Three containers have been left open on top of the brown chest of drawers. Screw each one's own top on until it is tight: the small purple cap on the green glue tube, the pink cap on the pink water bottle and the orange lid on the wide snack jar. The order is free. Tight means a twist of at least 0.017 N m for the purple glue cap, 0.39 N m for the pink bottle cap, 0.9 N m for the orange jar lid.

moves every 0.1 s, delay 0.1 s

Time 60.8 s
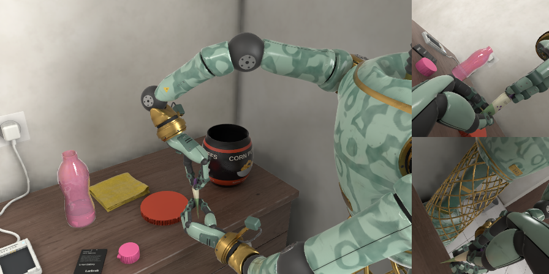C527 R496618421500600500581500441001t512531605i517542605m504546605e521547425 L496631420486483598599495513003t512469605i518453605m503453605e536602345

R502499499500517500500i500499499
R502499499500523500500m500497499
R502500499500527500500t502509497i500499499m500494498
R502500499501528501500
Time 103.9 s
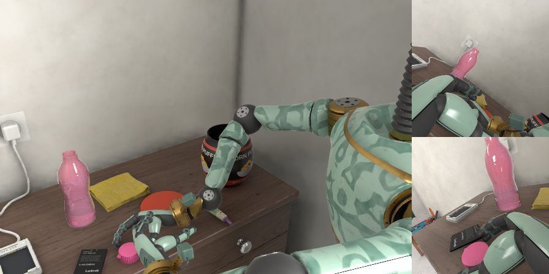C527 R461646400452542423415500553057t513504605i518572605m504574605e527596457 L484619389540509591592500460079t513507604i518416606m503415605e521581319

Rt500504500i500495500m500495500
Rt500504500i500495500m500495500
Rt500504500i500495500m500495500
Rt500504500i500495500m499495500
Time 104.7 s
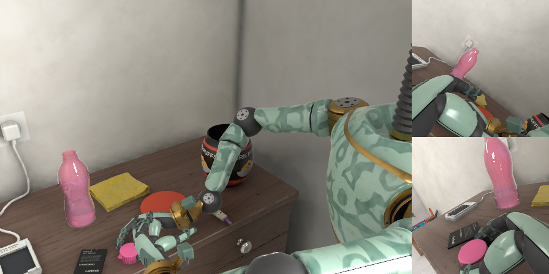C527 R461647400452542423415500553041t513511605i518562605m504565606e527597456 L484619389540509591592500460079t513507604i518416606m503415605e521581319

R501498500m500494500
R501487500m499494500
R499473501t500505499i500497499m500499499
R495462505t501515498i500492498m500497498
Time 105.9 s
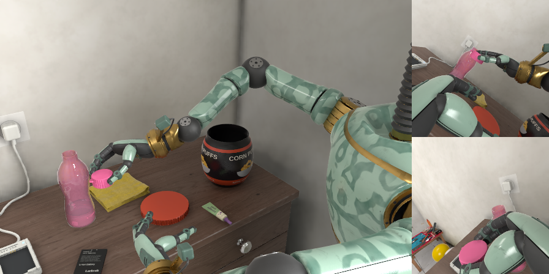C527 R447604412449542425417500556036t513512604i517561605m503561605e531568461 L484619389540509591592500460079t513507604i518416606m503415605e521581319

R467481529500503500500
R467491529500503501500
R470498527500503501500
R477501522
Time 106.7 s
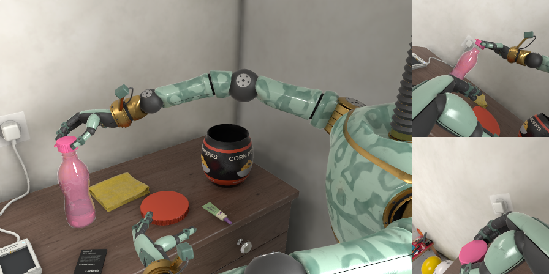C527 R426597430446542427420500559036t513512604i517561605m503561605e523571448 L483619389540509591592500460079t513507604i518416606m503415605e521581319

hold
hold
hold
R505501499
hold
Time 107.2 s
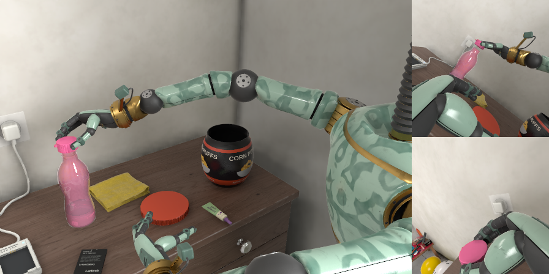C527 R426597430446542427420500560036t513512604i517561605m503561605e523571448 L484619389540509591592500460079t513507604i518416606m503415605e521581319

hold
hold
R503501499t502528493i500482495m500489497
R503504499501500501500t502530492i500481494m500489496
R503505499501500502500
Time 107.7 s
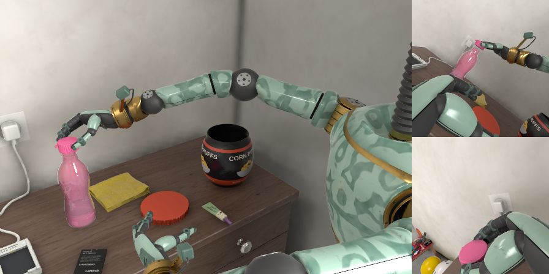C527 R426598430446542427420500560036t513512604i517561605m503561605e524571448 L484619389540509591592500460079t513507604i518416606m503415605e521581319

R503506500500500502500
R503505501500500502500
R503505500
R503505499
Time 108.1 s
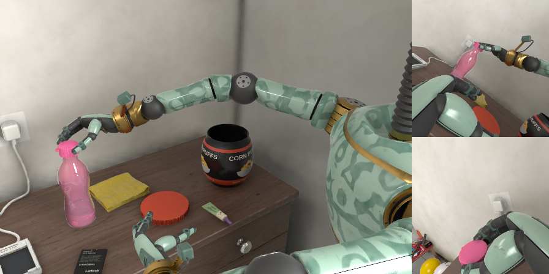C527 R426600430445541427420498560035t512512604i518560605m503560605e524574450 L484619389540509591592500460079t513507604i518416606m503415605e521581319

R504506499
R504506500
R503505500
R503505499
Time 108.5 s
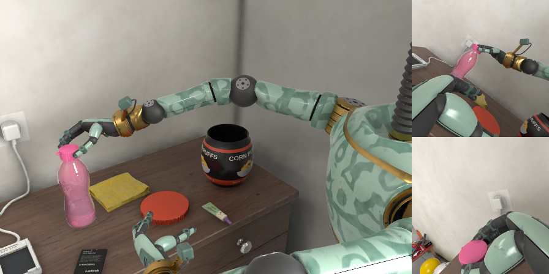C527 R426603430445541427420497560035t512512604i518560605m503560605e524576451 L484619389540509591592500460079t513507604i518416606m503415605e521581319

R503505499
R503505499
R503500499
hold
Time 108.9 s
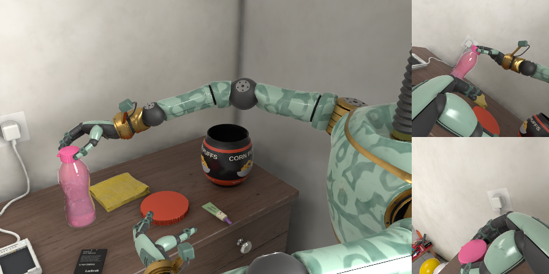C527 R426604430444541427420497560035t513512604i519560605m503560605e523577451 L484619389540509591592500460079t513507604i518416606m503415605e521581319

hold
hold
hold
hold
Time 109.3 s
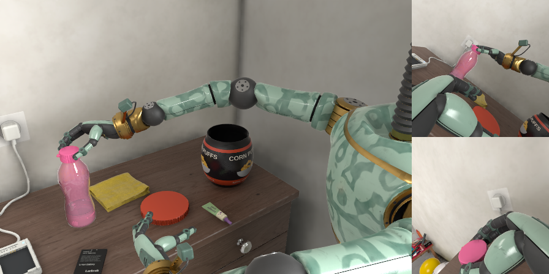C527 R426604430445541427420497560035t513512604i518560605m503560605e523577451 L484619389540509591592500460079t513507604i518416606m503415605e521581319

R503503499
R503505499
R503505499500503500500
R503504499500507499500
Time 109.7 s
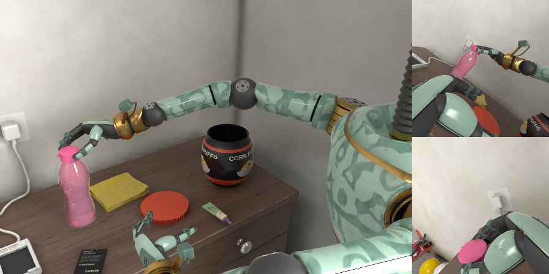C527 R426604430444541427420497560035t513512604i519560605m503560605e523577451 L484619389540509591592500460079t513507604i518416606m503415605e521581319

R504504498500511499500
R504504498500516499500
R504504497500521499500
R504504496500525500500
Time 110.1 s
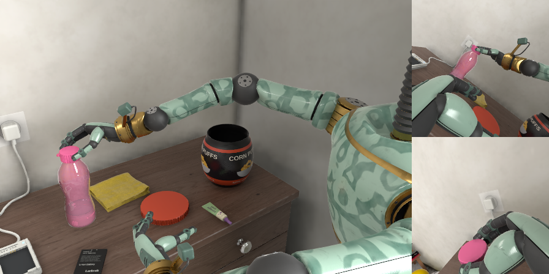C527 R426604430433541438431497572035t514512604i519560605m503560605e524574451 L484619389540509591592500460079t513507604i518416606m503415605e521581319

R505504497500527500500
R505504497500527499500
R504504496500523499500
R503504497500519499500
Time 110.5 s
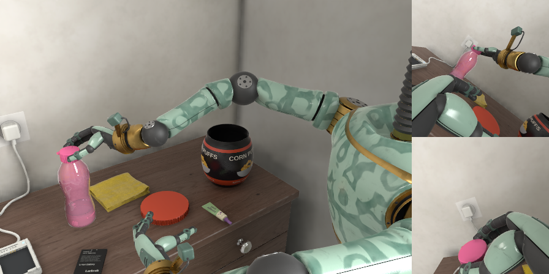C527 R427604430414540468464497593035t514512604i519560605m503560605e521571441 L484619389540509591592500460079t513507604i518416606m503415605e521581319

R503504498500514499500
R503504498499509499500t499530491i498481494m501490497
hold
hold
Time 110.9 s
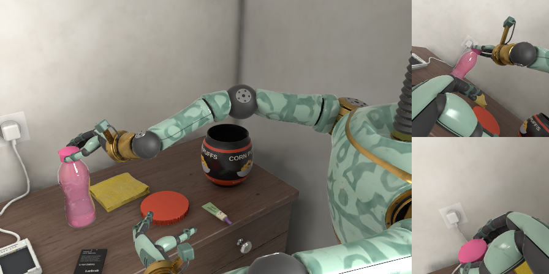C527 R427604430410541487485497599035t514512604i519560605m504560605e520575431 L484619389540509591592500460079t513507604i518416606m503415605e521581319

hold
R502496500
R502488500
R504480500500499500500
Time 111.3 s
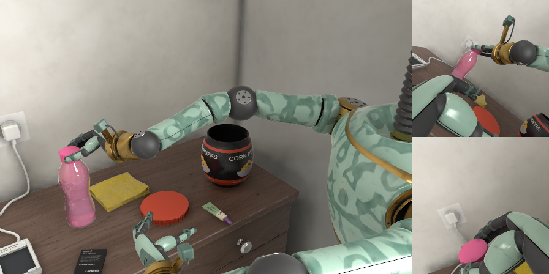C527 R427604429410541488485497599035t512513604i518560605m504560605e520575431 L484619389540509591592500460079t513507604i518416606m503415605e521581319

R509476500500496501500
R518483500500488501500t505530492m500488496
R526491499500481500500
R532497499500477499500e519482545
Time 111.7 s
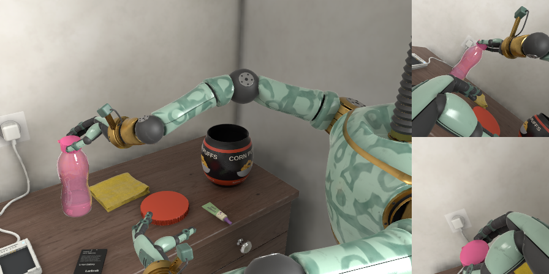C527 R430596429411541480477497597035t509513604i517560605m504561605e523565438 L483619389540509591592500460079t513507604i518416606m503415605e521581319

R534500498500474499500e523490547
R534500496499473499500e525498545
R535500495499472498500
R535500495500472499500
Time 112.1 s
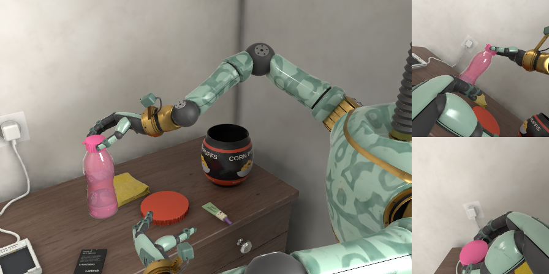C527 R446595427428542445439499579035t510513604i517560605m504561605e537559463 L484619389540509591592500460079t513507604i518416606m503415605e521581319

R534499495500472499500t505530492
R533499495500472499500
R533500495500472499500
R533500494500472500500
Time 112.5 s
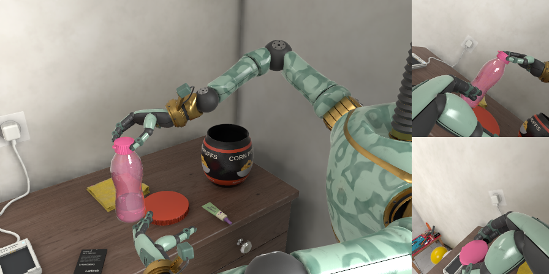C527 R460595424453542422414500551035t511512604i517560605m504561605e546561473 L484619389540509591592500460079t513507604i518416606m503415605e521581319

R533499494501471500500
R533499494501471500500 L505500506
R533499494500472500500 L509501516
R532499494500472500500 L512502523
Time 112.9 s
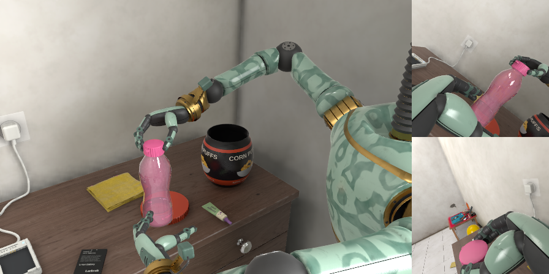C527 R475595421490542410401500511035t512512604i517560605m504560605e553564478 L484619390540509591592500460079t513507604i518416606m503415605e521581319

R532499494500472500500 L514502526
R529499494500475500500 L514502527
R525499494501479500500 L514503527
R518499495501485500500 L515503528
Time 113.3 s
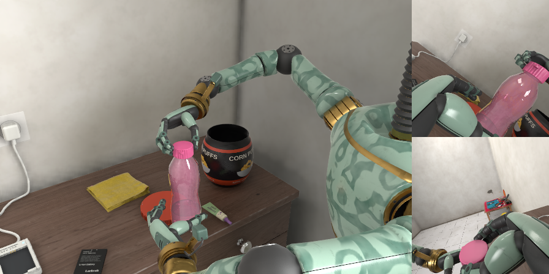C527 R490594419526542413404499471035t512512604i517560605m504560605e552566478 L489621402540509591592500460079t513507604i518416606m503415605e520582323

R512500497500491500500 L514502527e498511512
R507499498500495500500 L514502527
Rt505530492m500489497 L514502526
L512501522
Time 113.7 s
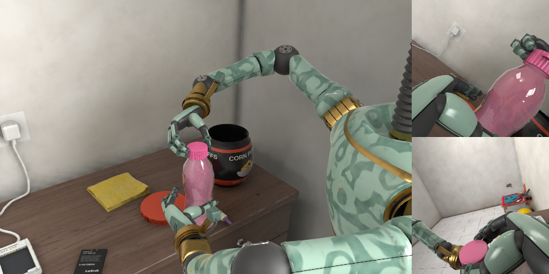C527 R496594418540543419410500456035t512512604i517560605m504560605e551565478 L495622414540509591592500460079t513507604i518416606m503415605e519586328

L509501516
L506501508
hold
L501499499
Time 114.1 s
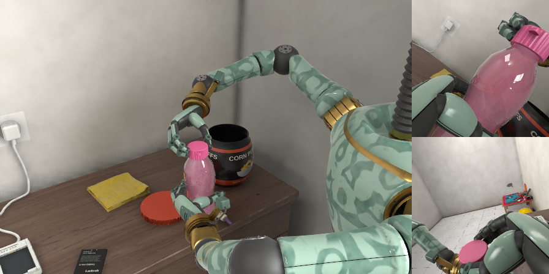C527 R496594418540543419410500456035t514512604i517560605m503560605e550565477 L498623422540509591592500460079t513507604i518416606m503415605e519589333

L501499499
hold
Rt502531492m501490497
hold
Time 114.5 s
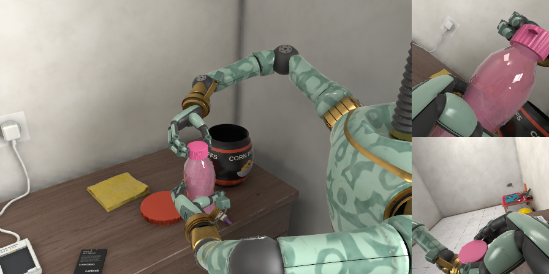C527 R496594418540543419410500456035t514512604i517560605m503560605e550565477 L498623422540509591592500460079t513507604i518416606m503415605e519588333

R500499499 L502499498
hold
R501499498
hold
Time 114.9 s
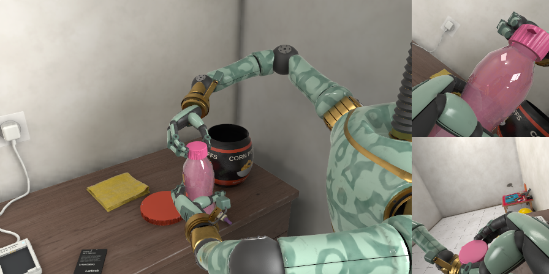C527 R495594418540543419410500456035t513512604i517560605m504560605e550565477 L499622422540509591592500460079t513507604i518416606m503415605e519588333

hold
hold
hold
Lt500496501i500500499m500503500
